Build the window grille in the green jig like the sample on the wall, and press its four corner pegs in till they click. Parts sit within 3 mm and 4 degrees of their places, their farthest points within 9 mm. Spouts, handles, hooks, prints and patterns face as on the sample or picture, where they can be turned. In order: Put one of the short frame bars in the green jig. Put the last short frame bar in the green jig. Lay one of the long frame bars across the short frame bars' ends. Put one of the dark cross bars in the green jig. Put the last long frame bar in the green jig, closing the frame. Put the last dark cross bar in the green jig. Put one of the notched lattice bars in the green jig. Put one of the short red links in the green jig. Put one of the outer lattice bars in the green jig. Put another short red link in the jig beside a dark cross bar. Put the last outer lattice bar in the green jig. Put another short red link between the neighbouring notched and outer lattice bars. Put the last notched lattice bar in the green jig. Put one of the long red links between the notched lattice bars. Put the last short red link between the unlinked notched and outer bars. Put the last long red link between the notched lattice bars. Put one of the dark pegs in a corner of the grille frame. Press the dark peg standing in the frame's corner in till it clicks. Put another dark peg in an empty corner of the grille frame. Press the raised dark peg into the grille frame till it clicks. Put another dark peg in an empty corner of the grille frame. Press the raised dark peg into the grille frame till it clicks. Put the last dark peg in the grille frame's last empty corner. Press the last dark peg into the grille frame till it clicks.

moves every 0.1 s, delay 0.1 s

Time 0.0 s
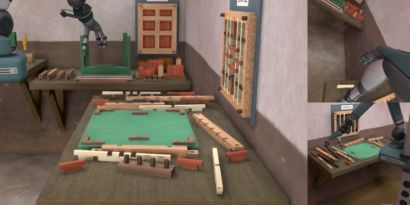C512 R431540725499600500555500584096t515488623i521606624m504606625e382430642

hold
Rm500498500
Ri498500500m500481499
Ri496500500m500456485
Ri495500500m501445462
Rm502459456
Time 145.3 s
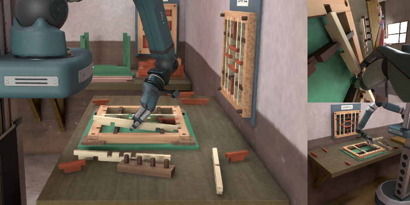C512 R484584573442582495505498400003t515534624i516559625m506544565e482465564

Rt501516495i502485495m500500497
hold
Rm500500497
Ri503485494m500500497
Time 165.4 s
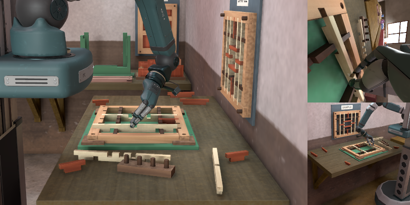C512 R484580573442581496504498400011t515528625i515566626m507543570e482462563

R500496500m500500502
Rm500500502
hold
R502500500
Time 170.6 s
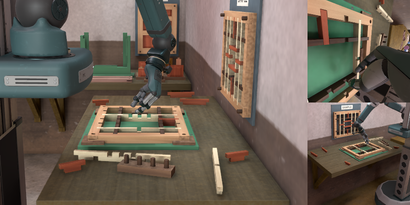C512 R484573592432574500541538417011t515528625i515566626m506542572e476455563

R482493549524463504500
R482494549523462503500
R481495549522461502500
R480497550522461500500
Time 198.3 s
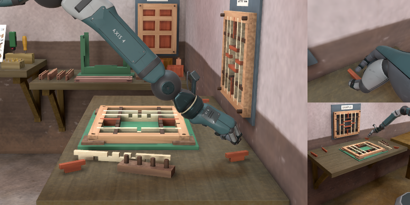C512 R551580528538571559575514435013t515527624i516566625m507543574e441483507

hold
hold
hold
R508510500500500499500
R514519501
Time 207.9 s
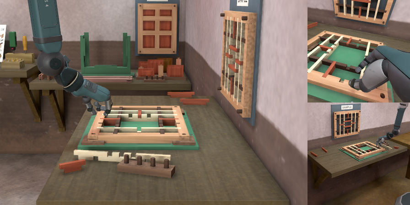C512 R455575573500583555600505492012t515528624i515566625m506544574e414444535

R475506462500505500500
R484505476500504500500
R492503488
hold
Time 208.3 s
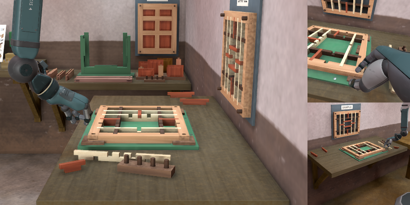C512 R445577556504583555599505485012t515528624i515566625m506544574e417445531

hold
R500500500
hold
B500500503
B500500510
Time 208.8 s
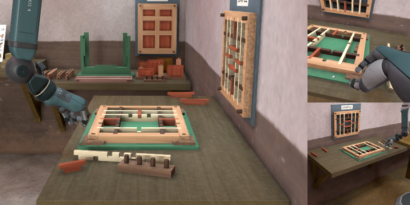C512 R444577555504583555599505484012t515528624i515566625m506544574e418446531

B500500519
B500500528
R499500501 B500500536
B500500543
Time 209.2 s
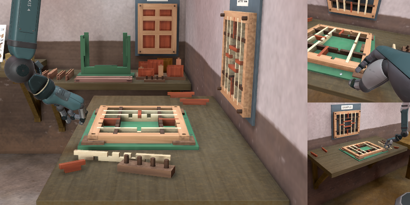C512 R440577561501583555599506490012t515528624i515566625m506544574e416446534

B500500549
B500500555
B500500562
B500500567
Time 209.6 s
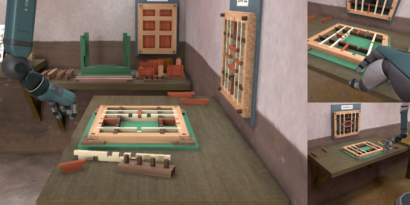C512 R430577575492583555600506505012t515528624i515566625m506544574e410446544

B500500572
B500500576
B500500580
R499500501 B500500583
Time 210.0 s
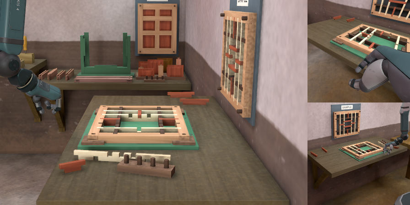C512 R411577592481583552596506526012t515528624i515566625m506544574e399446557

R499500501500499500500 B500500585
B500500587
R500499500500500500500 B500500587
B500500587
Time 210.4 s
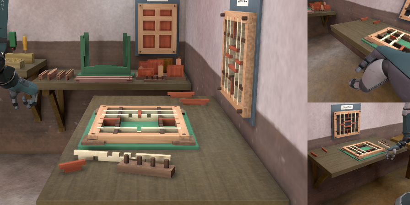C512 R385577606469584545587505550012t515528624i515566625m506544574e382446569

R500500499 B500500586
B500500585
B500500582
B500500579
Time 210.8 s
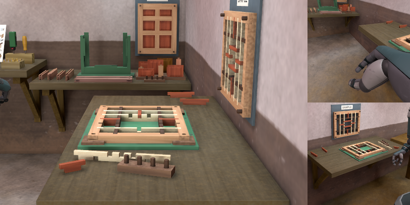C512 R357577614459584536572506569012t515528624i515566625m506544574e363445577

B500500575
B500500571
B500500566
B500500560
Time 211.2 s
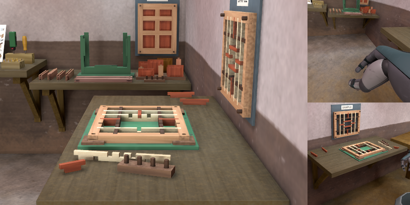C512 R332577614452584527555506583012t515528624i515566625m506544574e345445580

B500500554
R501500500 B500500547
B500500539
B500500532
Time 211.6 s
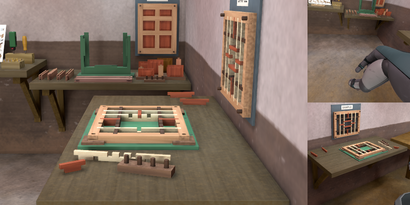C512 R314577611449584519542505590012t515528624i515566625m506544574e332445579

B500500524
B500500517
R501500500 B500500509
B502500503
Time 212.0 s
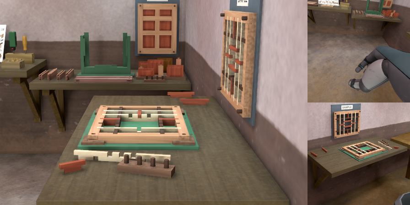C512 R307577609447584516536505593012t515528624i515566625m506544574e326446578

B508500500
R500500501 B516500499
B524500499
B532500499
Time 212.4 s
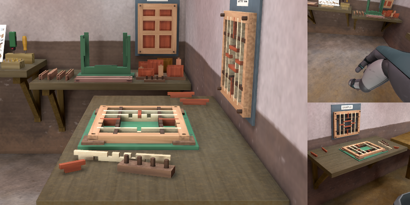C512 R308577613447584516536505593012t515528624i515566625m506544574e326446581

B539500500
B546500500
B553500500
B559500500
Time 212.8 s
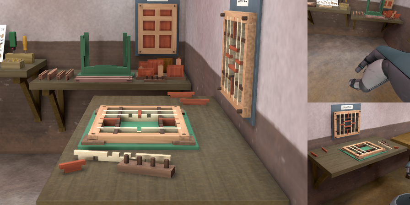C512 R311577630447584516536505593012t515528624i515566625m506544574e329446596

B563500501
B567500501
B570500501
B572500500
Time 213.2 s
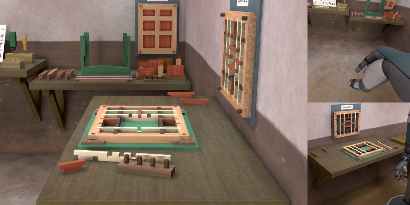C512 R317577656447584516536505593012t515528624i515566625m506544574e334446622

B574500500
B575500500
B575500500
B573500500
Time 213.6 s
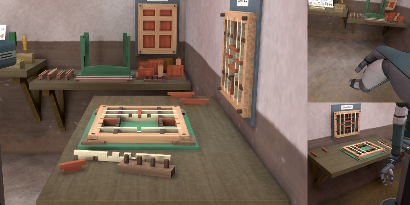C512 R323577687447584516536505593012t515528624i515566625m506544574e341445652

B570500501
R500499499500500500500 B567500501
B563500500
B558500500
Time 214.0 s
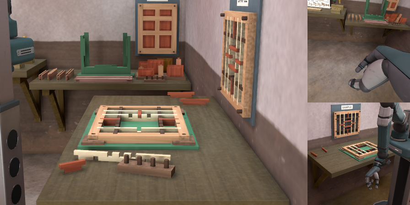C512 R329577715447584515536506593012t515528624i515566625m506544574e346445681

B553500500
B547500500
B540500500
B532500500
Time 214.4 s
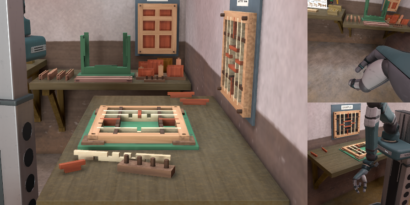C512 R333577736447584515536506593012t515528624i515566625m506544574e351445703

B525500500
B517500500
B509500500
B502500496
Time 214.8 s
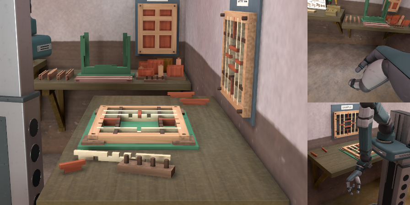C512 R335577746447584515536506593012t515528624i515566625m506544574e353445714

B500500486
R501500500 B500500470
B500500455
B500500442
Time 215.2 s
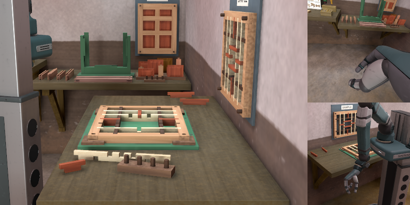C512 R341577747448584518541505591012t515528624i515566625m506544574e357445715

R501500500 B500500433
B500500427
R501500500 B500500425
B500500425
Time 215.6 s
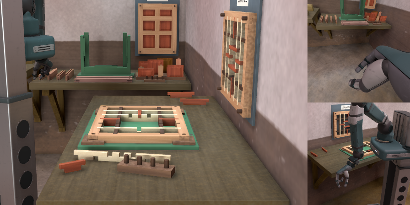C512 R364577751453584528558505581012t515528624i515566625m506544574e372445716

B500500428
B500500435
B500500445
B500500457
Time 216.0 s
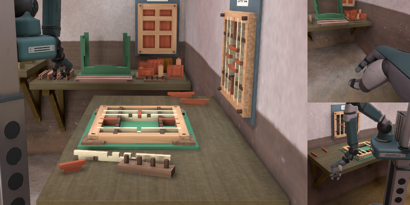C512 R388577750460584537573505568012t515528624i515566625m506544574e389445714

B500500470
R500500500 B500500486
R499500500
hold
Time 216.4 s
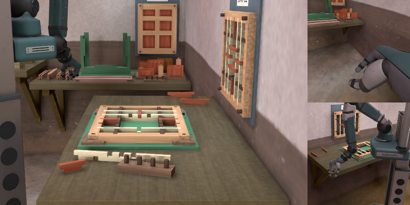C512 R396577748462584540578506562012t515528624i515566625m506544574e397445712

hold
hold
R508499497500503500500
R518499493501506500500
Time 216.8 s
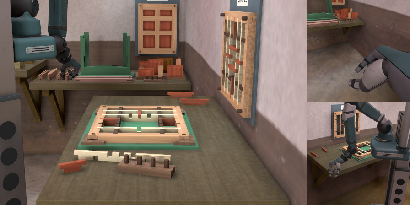C512 R396577748462584540578506562012t515528624i515566625m506544574e396445712

R533498486501510500500
R545498479501514500500
R554497472501518500500
R559497467502520500500
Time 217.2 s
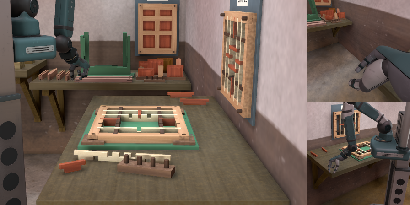C512 R411576742469583547587505549012t515528624i515566625m506544574e405445709

R560497463502521500500
R559498460502521500500
R557498457502521500500
R555498453502522499500
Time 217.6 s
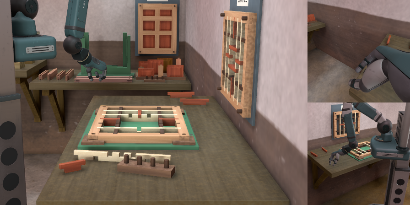C512 R435575728484581556598505521012t515528624i515566625m506544574e421445700

R552498450501521499500
R550498448501521499500
R547498445501521499500
R544499443501521499500
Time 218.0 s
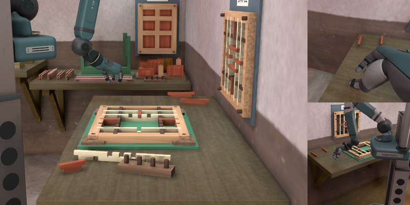C512 R457574709502580560600504491012t515528624i515566625m506544574e436446686

R542499441501521499500
R539499439501521499500
R536499438501521498500
R533500436501520498500
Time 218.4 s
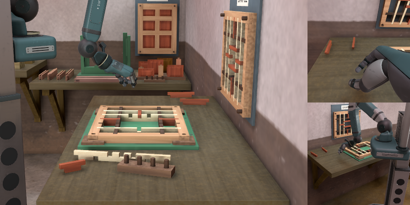C512 R474574685521579558593504462012t515528624i515566625m506544574e445446669

R530500434500520499500
R527500433500519499500
R525500432500519498500
R521501431500519498500
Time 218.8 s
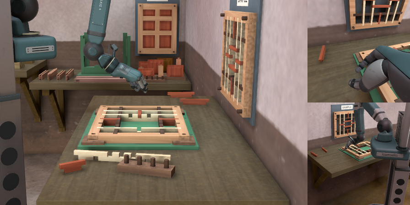C512 R487574659537577551579503439012t515528624i515566625m506544574e449446651

R518501430500518498500
R515501430500518499500
R511501429500518499500
R508501429500517498500
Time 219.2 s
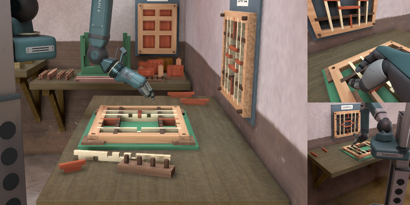C512 R495574632551576541561502421012t515528624i515566625m506544574e450447633

R505501428500517498500
R502502428500516499500
R498502428500516499500
R495502428500515499500
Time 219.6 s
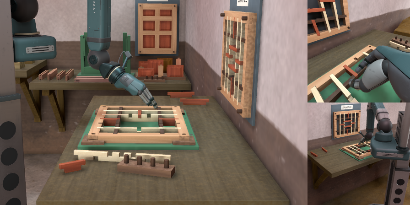C512 R498575603560575528541502409012t515528624i515566625m506544574e446449618

R492502428499515498500
R489502429499515498500
R485502430500515499500
R482502430500514499500
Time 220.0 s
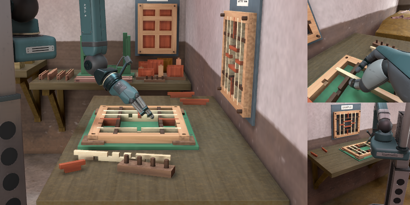C512 R495576574567573515521501402012t515528624i515566625m506544574e441452604

R479503431499514499500
R476503432499514499500
R473503435499513499500
R471503438499513498500
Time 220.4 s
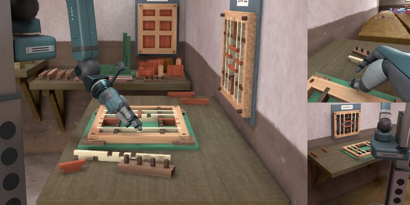C512 R487577546569572502501501400012t515528624i515566625m506544574e433455591

R473506448499511499500
R477509459499508499500
R484510474499505500500
R491508486500503500500
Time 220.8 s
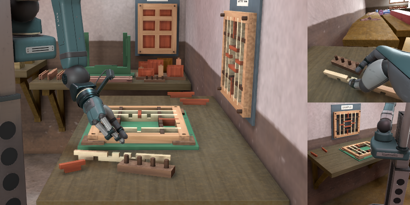C512 R478580526570571491488500401012t515528624i515566625m506544574e427460582

R495505494
hold
hold
hold
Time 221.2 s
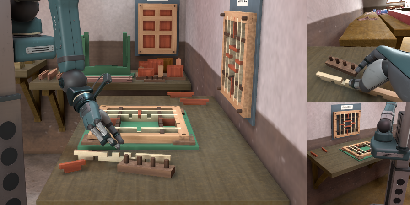C512 R477581523570571490486500401012t515528624i515566625m506544574e425463580

hold
hold
R500499500
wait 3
R496509502500499502500
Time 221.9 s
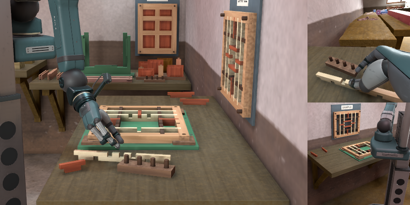C512 R476581523570571490486500401012t515528624i515566625m506544574e425463580

R494517504500498504500
R495519504
R498515502t500504500i500495500
R499510500
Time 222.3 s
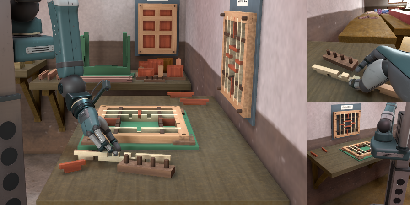C512 R475587525567573491488500401011t515528624i515566625m506544574e426466579

R500506500t500504500i501495500
R500503500t500504500i501494500
Rt500504500
R500501500t500504500i501495500
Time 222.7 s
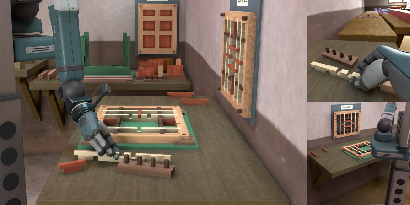C512 R475590525567573491488500401003t515533624i516559626m506544574e426469578

Rt500501499i500498499
Rt500505498i501494498m500500499
R500499500t500509497i501490496m500500497
R500496500t501510497
R500492500t501510497i502490496m500500497
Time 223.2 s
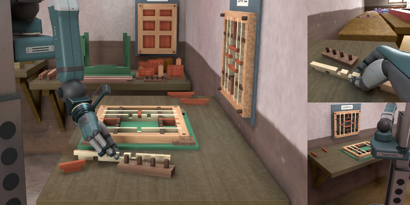C512 R475590525567573491488500401001t515534624i516557625m506544573e426469578

R500490500m500500497
R500488500m500500497
R499483500i501491497m500500497
R499476501
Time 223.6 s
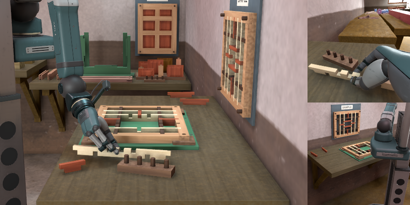C512 R475586525567573491488500401001t515534624i517556625m506544569e426466579

R496473506m500500497
R493473511
R489479517
R488486520m500500497
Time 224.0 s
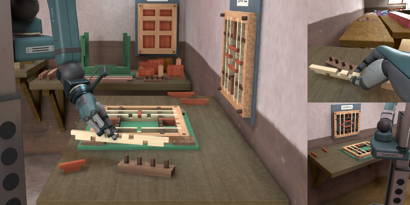C512 R473576527567573491487500401001t515534624i516557625m507544566e423456583

R488494519
R491499515
R495500509
hold
